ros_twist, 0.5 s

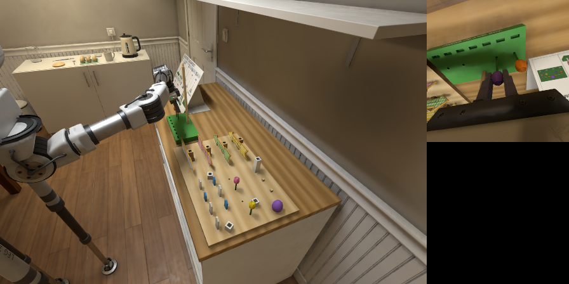R 748 442 929, 26 0 -97, 0 100 0, 22. Base. Camera 561 -578 1498, 29 73 -62, 93 -37 1

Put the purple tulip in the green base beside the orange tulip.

twist: {linear: {x: 0.000, y: 0.000, z: -0.024}, angular: {x: 0.00, y: 0.00, z: 0.00}}
gripper: {position: 0.013}
cmd_vel: {linear: {x: 0.000, y: 0.000}, angular: {z: 0.000}}
